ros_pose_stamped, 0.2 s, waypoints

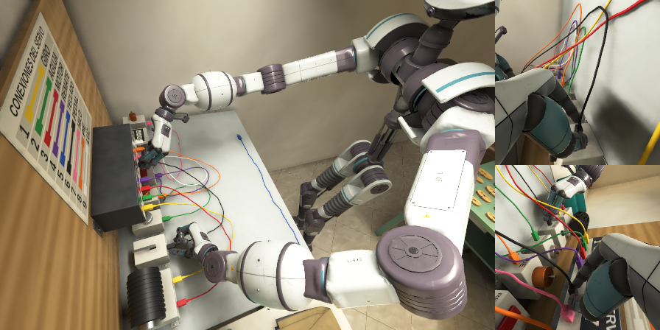R 921 163 202, 65 33 -69, -38 92 9, 3, tips 22 43 152, 25 77 155, 9 56 79. L 772 406 48, 73 3 -68, -10 99 -6, 9, tips 21 -37 153, 23 -79 155, 9 -54 91. Base. Camera 646 699 869, -12 -64 -76, -99 2 14
right_pose: {position: {x: 0.9206, y: 0.1635, z: 0.2019}, orientation: {x: -0.160, y: 0.905, z: 0.116, w: 0.377}}
right_gripper: {position: 0.0027}
right_thumb: {thumb_x: 0.0222, thumb_y: 0.0434, thumb_z: 0.1519}
right_index: {index_x: 0.0252, index_y: 0.0768, index_z: 0.1549}
right_middle: {middle_x: 0.0091, middle_y: 0.0562, middle_z: 0.0790}
left_pose: {position: {x: 0.7724, y: 0.4063, z: 0.0483}, orientation: {x: -0.057, y: 0.914, z: -0.008, w: 0.401}}
left_gripper: {position: 0.0090}
left_thumb: {thumb_x: 0.0210, thumb_y: -0.0371, thumb_z: 0.1532}
left_index: {index_x: 0.0234, index_y: -0.0786, index_z: 0.1546}
left_middle: {middle_x: 0.0087, middle_y: -0.0545, middle_z: 0.0911}
base: {forward: 0.0000, left: 0.0000, turn_left: 0.000}

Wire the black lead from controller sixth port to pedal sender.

right_pose: {position: {x: 0.9111, y: 0.1593, z: 0.2069}, orientation: {x: -0.160, y: 0.905, z: 0.117, w: 0.377}}
right_gripper: {position: 0.0024}
right_thumb: {thumb_x: 0.0227, thumb_y: 0.0426, thumb_z: 0.1520}
right_index: {index_x: 0.0254, index_y: 0.0753, index_z: 0.1543}
right_middle: {middle_x: 0.0091, middle_y: 0.0563, middle_z: 0.0790}
left_pose: {position: {x: 0.7610, y: 0.4058, z: 0.0553}, orientation: {x: -0.057, y: 0.914, z: -0.008, w: 0.402}}
left_gripper: {position: 0.0084}
left_thumb: {thumb_x: 0.0206, thumb_y: -0.0377, thumb_z: 0.1529}
left_index: {index_x: 0.0234, index_y: -0.0786, index_z: 0.1556}
left_middle: {middle_x: 0.0087, middle_y: -0.0540, middle_z: 0.0932}
base: {forward: 0.0001, left: 0.0000, turn_left: 0.000}
